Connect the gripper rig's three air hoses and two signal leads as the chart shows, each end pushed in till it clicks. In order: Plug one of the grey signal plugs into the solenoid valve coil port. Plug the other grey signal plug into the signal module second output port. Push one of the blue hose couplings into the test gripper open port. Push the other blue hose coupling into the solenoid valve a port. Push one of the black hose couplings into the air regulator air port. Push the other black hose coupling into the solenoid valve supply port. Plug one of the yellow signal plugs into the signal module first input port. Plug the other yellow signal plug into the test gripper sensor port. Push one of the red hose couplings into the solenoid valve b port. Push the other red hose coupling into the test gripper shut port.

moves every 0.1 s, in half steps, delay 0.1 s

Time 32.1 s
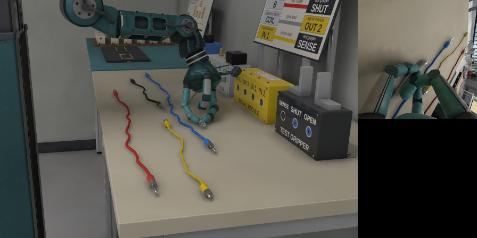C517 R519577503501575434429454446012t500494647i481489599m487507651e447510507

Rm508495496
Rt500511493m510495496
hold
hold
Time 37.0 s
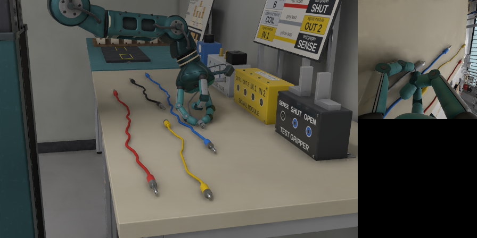C517 R518576501513575435439454435021t500483645i481489599m484509652e440509505

Rm494503503
R499502503m494504503
R499500506m493504503
R498502504
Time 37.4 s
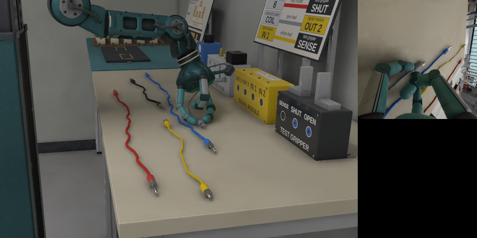C517 R518576501513575435439454435023t500483645i481489599m483510653e440509505

R498506501500500500500
Rm495503502
R498506501m495503502
Rm495503502
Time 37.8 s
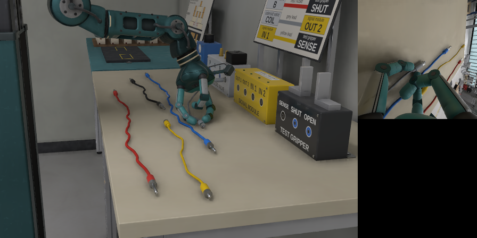C517 R518576501513574434440454435023t500483645i481489599m482510653e440509505

hold
Rt500508501m496503501
Rm499501501
Rt500508501
Rt500510498
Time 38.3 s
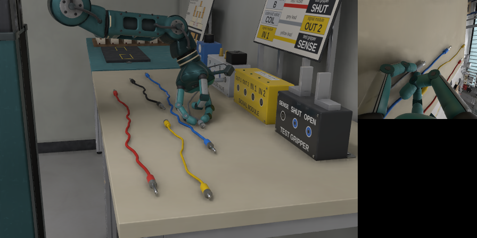C517 R518576501513574434440453435018t500490646i481489599m483510652e440509505

Rt500511496
Rt500513494m498501501
Rt500514491
Rt500507496
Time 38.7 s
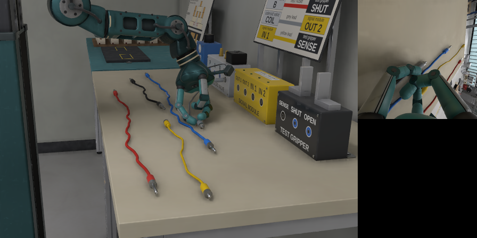C517 R518576501513574434440453435013t500503642i481489599m483510652e440509505

Rt500501500
Rt500496503
Rt500496503
Rm499501501
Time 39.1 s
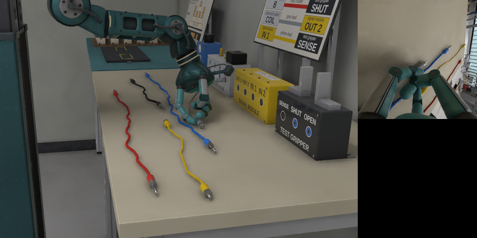C517 R518576501513574434440453435015t500506640i481489599m483510652e440509505

hold
Rt500494504m498501501
Rt500492502m497502502
Rt500492502m496502502
Rt500492502m496502503
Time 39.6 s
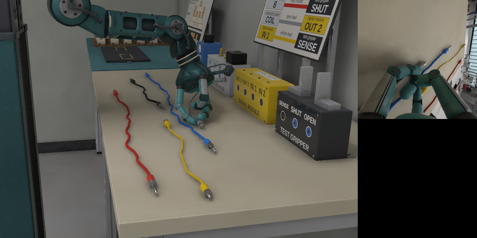C517 R518576501513574434440453435011t500500643i481489599m484510652e440509505

Rt500492501m496503503
Rt500492501
Rt500492501
Rt500493501
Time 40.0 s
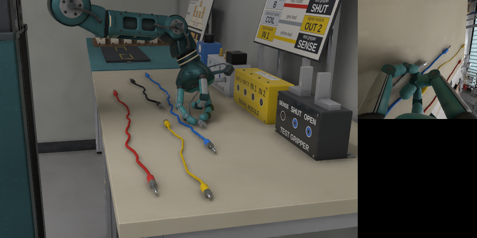C517 R518576501513574434440454435016t500492643i481489599m483510653e440509505

Rt500493500m495503501
Rt500494500
Rt500497501m495503501
hold
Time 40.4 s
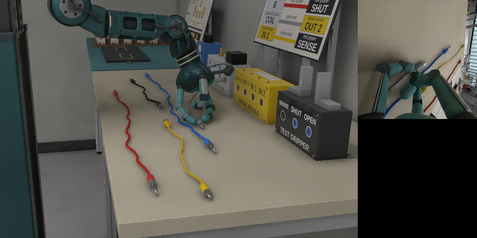C517 R518576501513574434440454435022t500483644i481489599m483510652e440509505

Rt500501501
R498502501
R497486499
R498470497
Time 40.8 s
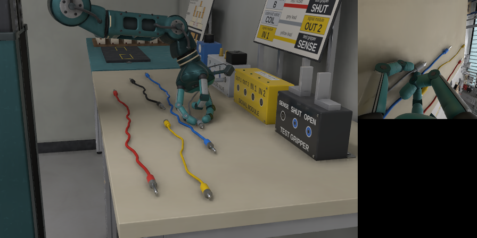C517 R518576501513574435440454435023t500483645i481489599m483510652e440509505

R499474503500506500500m498501500
R498488508500512500500
R498494516500516500500
R500496522500518500500
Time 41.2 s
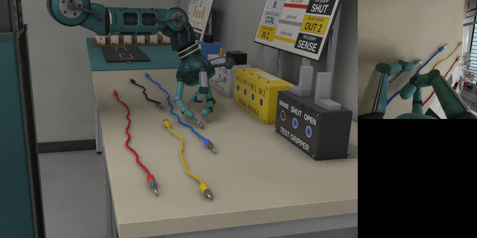C517 R518572502510575434437454438026t500483645i481489599m478512653e440509505

R500496522500520500500
R499496520501520502500
R499496517501516502500
R500496514500512500500
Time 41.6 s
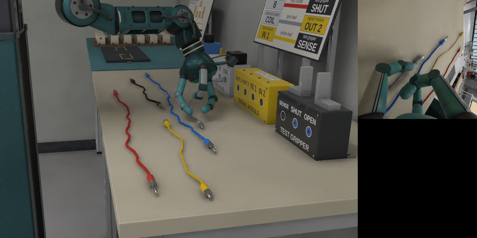C517 R517571506501575434429454447026t500483645i481489599m478513653e445510507

R498498508500508500500
hold
R500500500
hold
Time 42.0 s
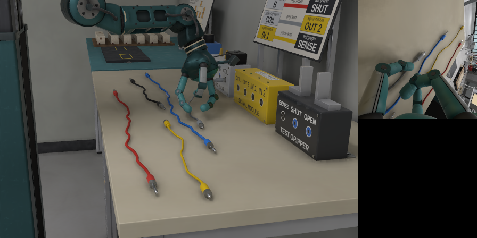C517 R517570508496575434426454452026t500483645i481489599m478513653e448510508

hold
R499504484
R498506468499498498500
R496508457499496498500
R495510456
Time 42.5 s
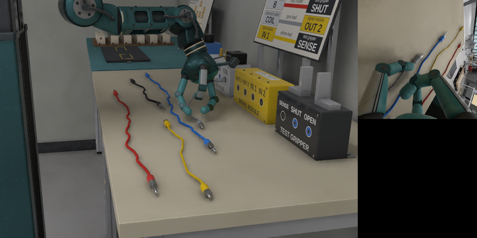C517 R517571504497575434426454451026t500483645i481489599m478513653e446510507

R499516465
R500520478
R501520490
R499516496t500499500
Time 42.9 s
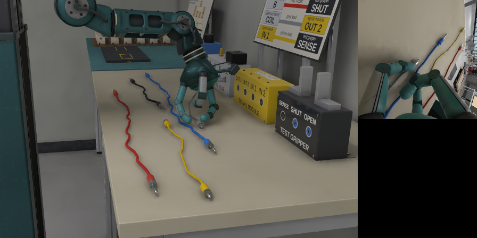C517 R517574497498575434426454450025t500485644i481489599m478513653e443510506

R496514498t500497499
R495514496501500502500t500494500
R496510498t500492501
Rt500498501
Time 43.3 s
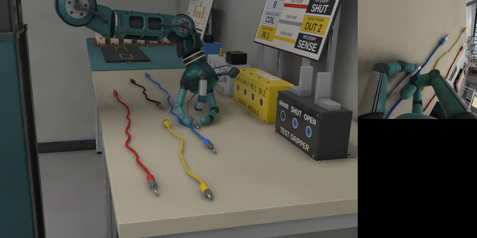C517 R516576497498575434426454450025t500482642i481489599m480512652e444510506

Rt500502502
hold
hold
R501504504t500500501
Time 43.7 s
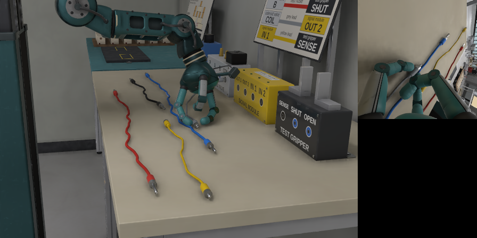C517 R516576497498575434427454450025t500483644i481489599m480511652e444510507

R502502511
hold
R501506504m497502501
Rm497502501
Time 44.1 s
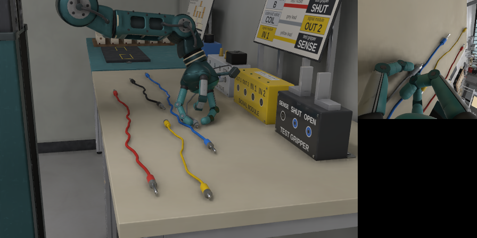C517 R517576498498575434427454450025t500483645i481489599m480511652e444510507

hold
hold
Rt500507502m498501502
Rm505497501
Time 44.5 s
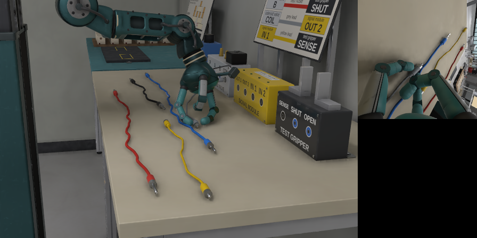C517 R516576498498575434427454450024t500483645i481489599m481511652e444510507

Rt500508501m506496500
Rt500511498m506497499
Rt500512495
Rt500513494
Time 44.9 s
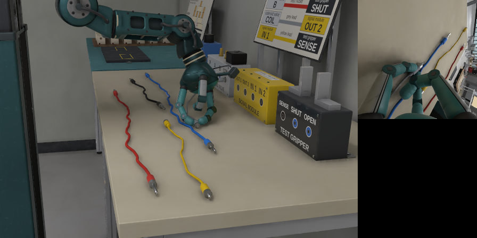C517 R516576499498575434427454450016t500491648i481489599m484509652e444510507

Rt500510494m505497499
hold
Rt500508495m507497498
R498506501m507497498
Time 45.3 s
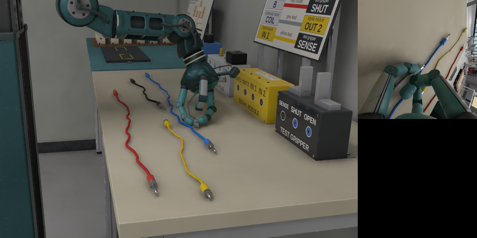C517 R517576499498575434426454450016t500494647i481489599m482510652e444510507

Rt500507495m507497498
Rm507497498
Rt500496499m500500501
Rt500492501
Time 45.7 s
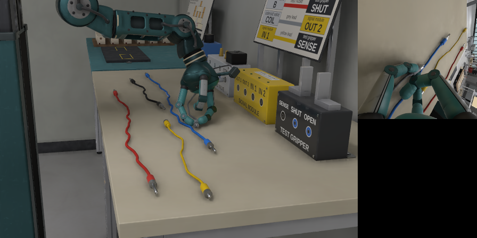C517 R517576499498575434427454450016t500493647i481489599m482510652e444510507

Rt500492501
Rt500492501
Rt500492500m499501500
Rt500492500
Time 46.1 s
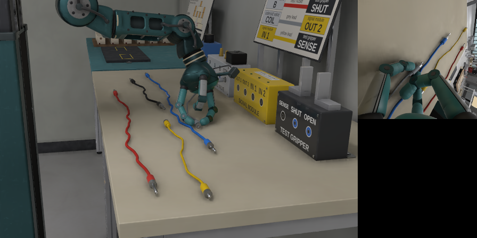C517 R516576499498575434427454450021t500484648i481489599m484509652e444510507

Rt500492500
Rt500493500
Rt500493500
Rt500494499
